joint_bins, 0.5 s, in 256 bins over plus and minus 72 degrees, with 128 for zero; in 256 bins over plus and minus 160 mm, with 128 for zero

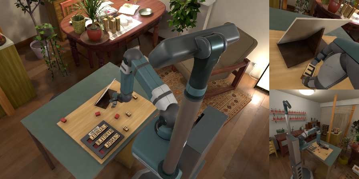R joints 14 62 113 -36 29, 571 -95 65, 19 26 -95, 80 -60 0, 18, tips 15 24 124, 15 71 125, 6 43 69. Torso joints 800. Base. Camera -181 559 1247, 45 -53 -72, -75 -66 3

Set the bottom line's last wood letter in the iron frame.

108 121 153 115 127 8 128 128 128 128 128 128 128 128 128 128 128 128 128
